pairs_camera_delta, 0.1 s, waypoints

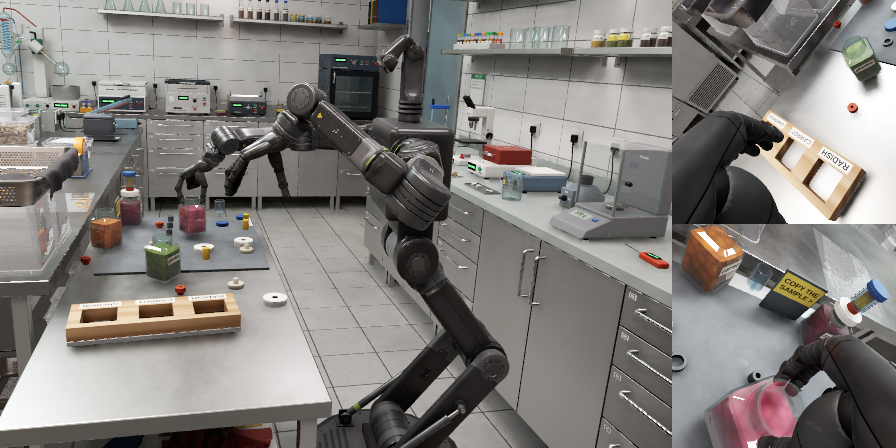R -461 -78 1924, -5 96 26, -99 -8 13, 43, tips 15 17 125, 24 76 126, 7 75 125, -10 40 59, -21 40 53. L -166 -71 1298, -5 96 26, 99 8 -11, 96, tips 15 12 123, 21 -106 124, 4 -106 125, -13 -107 122, -28 -104 102. Base. Camera 585, 5 -96 -26

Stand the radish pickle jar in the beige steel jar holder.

R: position x=+1 y=-22 z=-6 rotation rx=+0.2 ry=-0.2 rz=-0.2 grip=-15 thumb thumb_x=+5 thumb_y=+45 thumb_z=-18 index index_x=-3 index_y=-26 index_z=-7 middle middle_x=-1 middle_y=-23 middle_z=-8 ring ring_x=+0 ring_y=+1 ring_z=-1 little little_x=+0 little_y=+0 little_z=-1 | L: position x=+0 y=+1 z=-1
